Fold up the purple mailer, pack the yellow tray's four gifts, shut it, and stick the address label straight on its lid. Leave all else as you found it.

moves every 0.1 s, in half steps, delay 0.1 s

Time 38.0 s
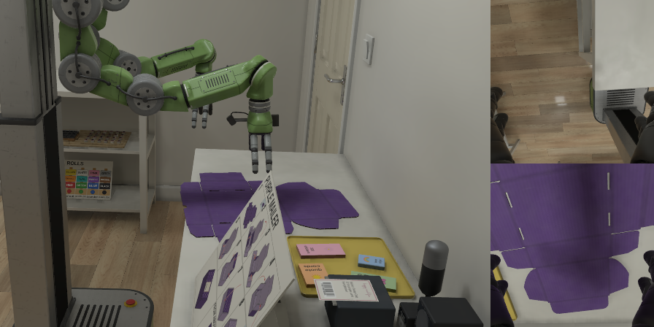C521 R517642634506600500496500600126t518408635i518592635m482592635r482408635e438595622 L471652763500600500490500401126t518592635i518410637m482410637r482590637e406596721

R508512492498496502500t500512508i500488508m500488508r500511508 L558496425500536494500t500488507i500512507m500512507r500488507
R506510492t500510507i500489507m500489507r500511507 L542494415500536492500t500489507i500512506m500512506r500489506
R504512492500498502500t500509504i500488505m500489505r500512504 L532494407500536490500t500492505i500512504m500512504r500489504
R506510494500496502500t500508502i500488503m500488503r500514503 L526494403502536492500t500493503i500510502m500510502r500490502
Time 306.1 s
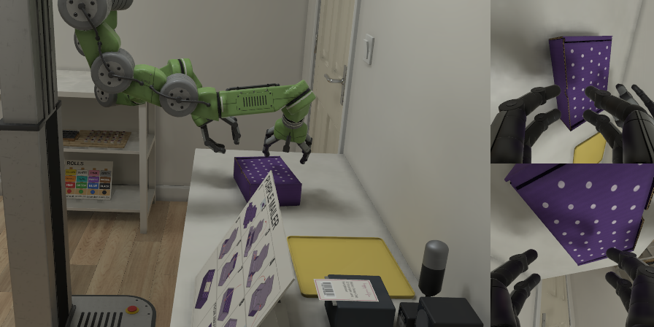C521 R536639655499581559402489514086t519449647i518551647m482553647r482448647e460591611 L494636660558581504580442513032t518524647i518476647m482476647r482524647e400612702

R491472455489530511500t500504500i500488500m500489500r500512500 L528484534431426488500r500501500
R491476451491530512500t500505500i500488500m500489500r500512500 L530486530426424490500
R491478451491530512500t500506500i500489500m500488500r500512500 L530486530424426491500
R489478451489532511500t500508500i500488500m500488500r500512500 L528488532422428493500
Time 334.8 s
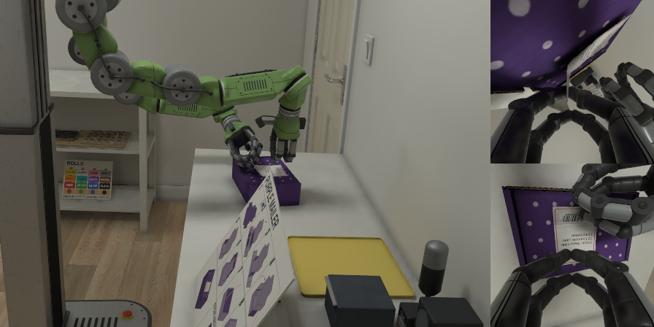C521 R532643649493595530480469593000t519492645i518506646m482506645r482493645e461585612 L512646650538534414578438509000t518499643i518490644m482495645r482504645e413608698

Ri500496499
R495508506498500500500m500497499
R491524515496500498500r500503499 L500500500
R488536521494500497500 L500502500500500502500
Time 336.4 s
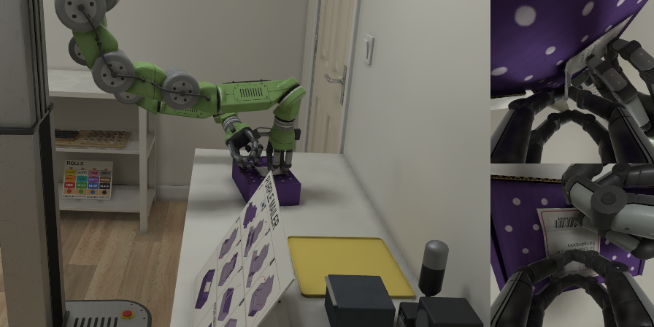C521 R530654654495597526478474594000t519497643i518505645m482506645r482497643e460588615 L512647651537535414579439509000t518499643i518490644m482495645r482504645e414608698

hold
Lt500486492i500522489m500524486r500476486
L498494498t499500500i500501500m500501500r500499500
L496490498t500501500i500499500m500499500r500501500
L496488496t500501500i500499500m500499500
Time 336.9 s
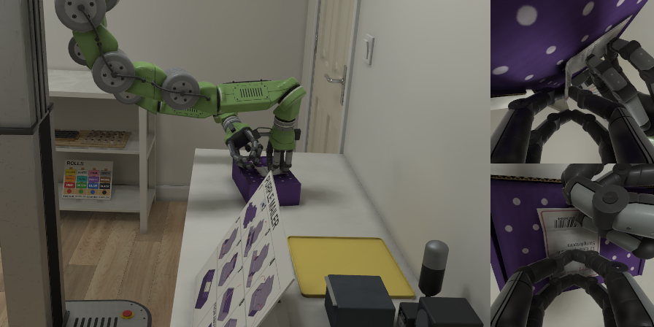C521 R530654654495597526478474594000t519497643i518505645m482506645r482497643e460588615 L512647651537535414579439509000t518501644i518489644m482493646r482505646e414608698

L491486493500500498500t500502499i500499499m500499499r500501499
L485486493500500496500t500502499i500498499m500498499r500502499
L481486492501502494500t500509501i500493500m500495500r500507500
Rm500458467 L477486492t500510503i500491501m500494501r500507501
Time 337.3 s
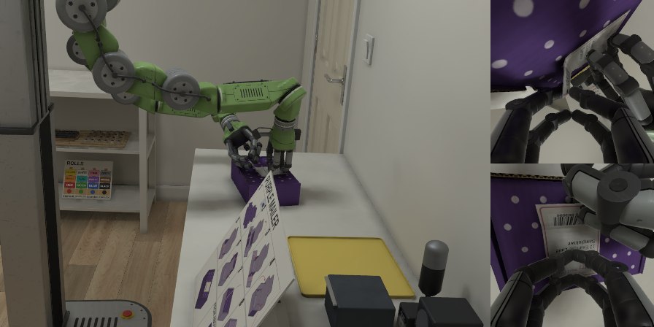C521 R531654654495596526478474594000t519497643i518505645m482506644r482497643e460588615 L510646650538535414578438509002t518503643i518485645m482491645r482508645e412608698

L475486492500500496500t500509503i500491501r500506501
Ri500456465 L476490494500500496500i500492501
L484492495t500503500i500494500
L490494495498502500500t500502500
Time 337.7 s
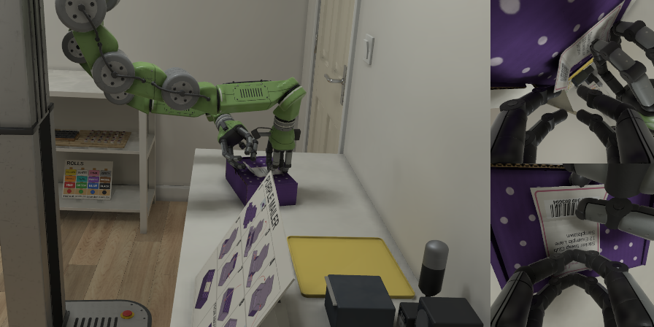C521 R530654654494596526479474594000t519497643i518506645m482506645r482497644e460588615 L507645649539534415575435508020t518513646i518477647m482486646r482514646e407608697

Lm500499500
L498500500i500503500
Li500506500
Li500507500
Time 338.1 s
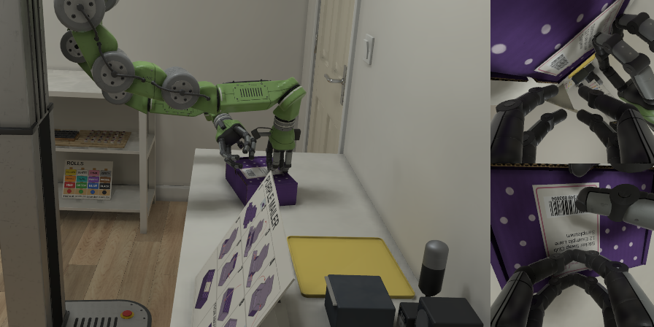C521 R530654654495596526479474594000t519497643i518505645m482506645r482497644e461588615 L505644649538533414575435508024t518515646i518475647m482485646r482514646e406608697

L504502500i500506500
L506504501i500505500
Li500505500
Li500503500
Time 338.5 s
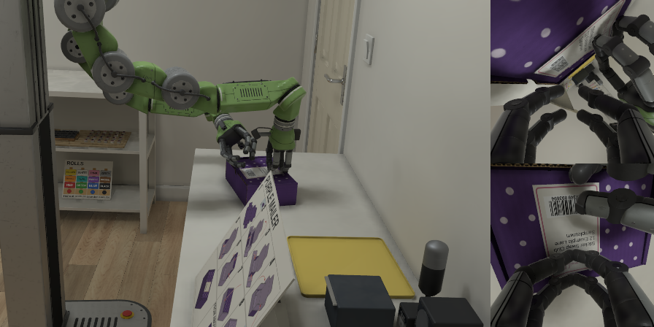C521 R530654654495596526479474594000t519497643i518505645m482506645r482497644e461588615 L506644649538533414575435508016t518515646i518483647m482485646r482514646e407608697

hold
hold
hold
L478486524t500504500i500496500m500496500r500504500
R494524497 L455472552500500498500t500508500i500492500m500492500r500509500
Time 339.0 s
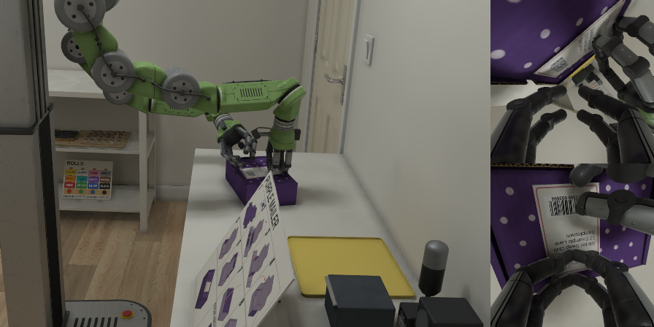C521 R530654654495596526479474594000t519497643i518505645m482506645r482497644e461588615 L505644649538533414575435508014t518515646i518485647m482485646r482515646e407608697

R494504497 L455470578503500490500i500493500
R494484497 L469470594504500482500
R478470496499496494500i500456464 L477470602506502478500
R456462496497492486500 L476468604506502476500
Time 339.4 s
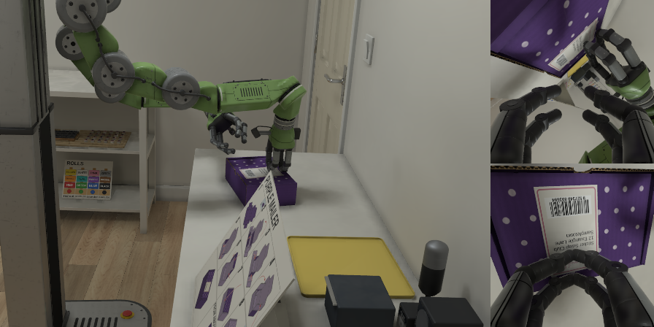C521 R530652654494597525479474594000t519497643i518505646m482506645r482497644e460588615 L498638667542532415569428507029t518523646i518478647m482478646r482523646e399607697

R436476492495492486500 L472470604506502476500
R435486490497492490500 L474468606506500476500
R447504491499496494500 L478470606508500479500
R465520493 L483474601508500481500
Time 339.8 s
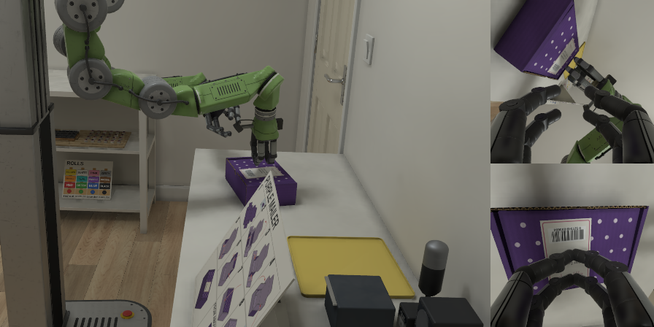C521 R518647652503597523471479593000t519497643i518505646m482506645r482497644e446594612 L493631690547528416556417503030t518523646i518477647m482477646r482523646e399606699

R482528494t500525483i500459467m500461469r500536472 L490486563505502488500
R492528495500498502500t500519488i500466476m500468478r500529480
R496526498t500513492i500474484m500476485r500520487 L498498500500500498500
R496524498t500506496i500483491m500485492r500511493 L496498498
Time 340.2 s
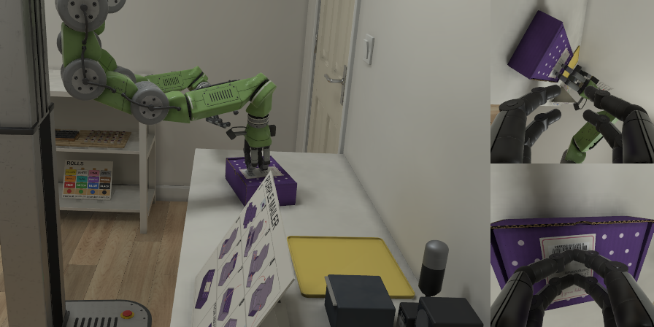C521 R515653651502597523471479593000t519497643i518506646m482506645r482496644e441597611 L492628701549527417550413501030t518523646i518477647m482477646r482523646e402605703

R494516497t500500499i500494498m500495498r500502499
Rt500511494i500478488m500480488r500518490
Rt500523485i500463472m500465473r500534475
Rt500528481i500458465m500459466r500539468
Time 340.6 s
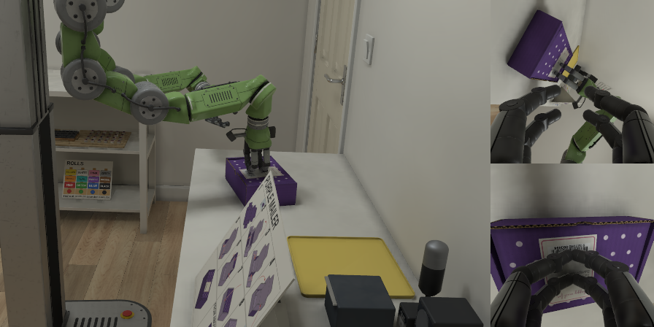C521 R515654651503597523471479593000t519495643i518505645m482505645r482495644e441597611 L491628701549527417549413501030t518523646i518477647m482477646r482523646e402605703

Rr500539469
Rt499527482
Rt499527482i500458466
Rm500459467
Rt500527482i500457466e494504497 L498498498e500508500
Rt500528482r500539470 L496496496
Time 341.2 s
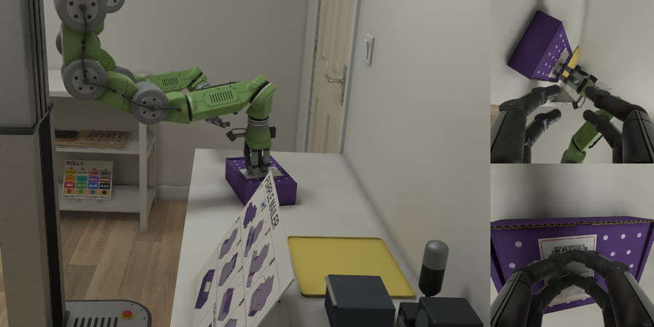C521 R515654652502597523471479593000t518497643i518505645m482505644r482496643e441597611 L491628701549527417549413501030t518523646i518477647m482477646r482523646e402605703

Re494514499 Le498500498
hold
Ri500456465
Rm500458467
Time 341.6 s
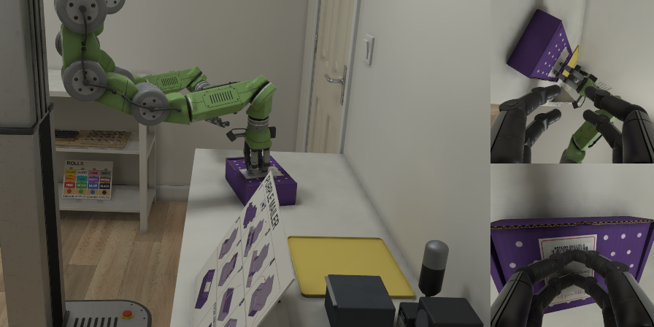C521 R515654651502597523471479593000t519497643i518506645m482505644r482496643e441598611 L491628701549527417549413501030t518523646i518477647m482477646r482523646e402606702

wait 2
R496488496 Lt500505500i500495500m500495500r500505500
R496460496t500527482i500457466m500459467r500539470 Lt500511500i500489500m500489500r500510500
R499438490t500514491i500470480m500473481r500525483 Lt500514500i500486500m500486500r500514500
R492436477498500498500t500487501i500503497m500505498r500494499 Li500489500m500489500
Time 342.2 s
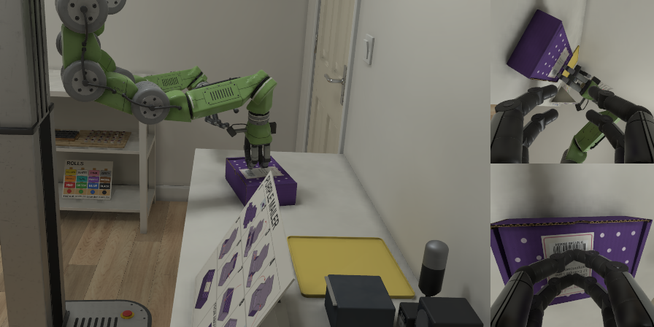C521 R515649651502597523471479593000t519497643i518506646m482505645r482496644e441597611 L491628701549527417550413501044t518530646i518470647m482471646r482530646e402606702

R482446450496500498500t500469504i500529501m500530502r500469503
R475456425494502497500t500471503i500533501m500532502r500467503
R470464411492502497500t500478502
R468466405492502497500i500513500
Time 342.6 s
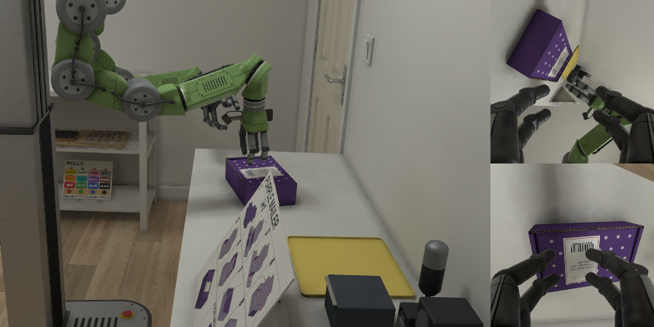C521 R511638639505598520471482594046t519468647i518530647m482530647r482469646e437594607 L491628701549527417549413501059t518538646i518462647m482462646r482538646e402605702

R467466403492500497500t500496500
R466466405492500497500m500502500
R468466405490502497500
R470468411492502497500
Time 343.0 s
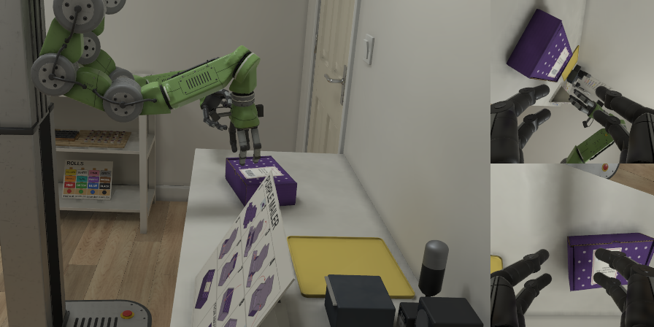C521 R505631619508599515472488595060t519462647i518538646m482537646r482462646e428593601 L491628700549527417549413501059t518538646i518462647m482462646r482538646e402605702

R479480442
R492494477496500500500
R498500496
hold
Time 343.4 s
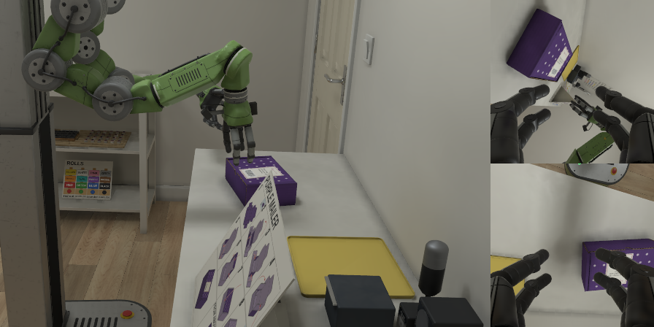C521 R501628609510599512472491596060t519462647i518538646m482538646r482462646e423592599 L491628700549527417549413501059t518538646i518462647m482462646r482538646e402605702

hold
hold
L496498500
L496498500
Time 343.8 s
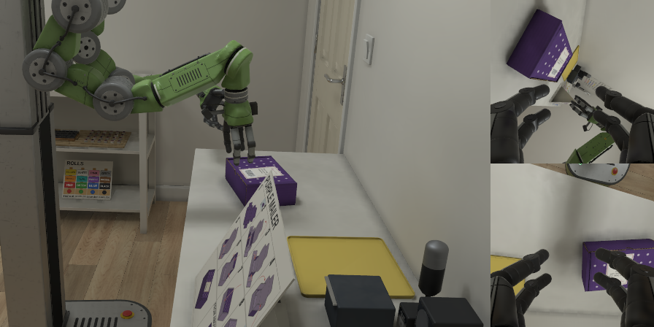C521 R501628609510599511472492596060t519462647i518538646m482538646r482462646e423592599 L491628700549527417549413501059t518538646i518462647m482462646r482538646e402605702

hold
hold
hold
hold
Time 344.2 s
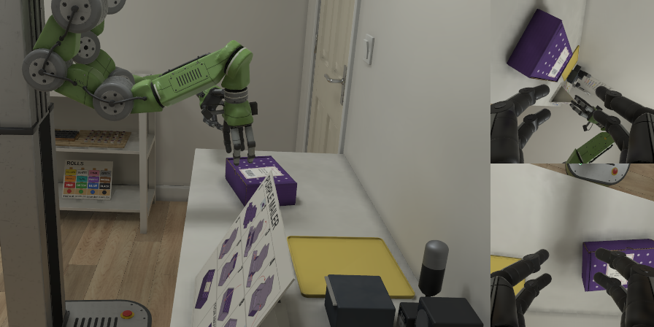C521 R501628609510599511472492596060t519462647i518538646m482538646r482462646e423592599 L491628701549527417549413501059t518538646i518462647m482462646r482538646e402605702

hold
hold
hold
hold
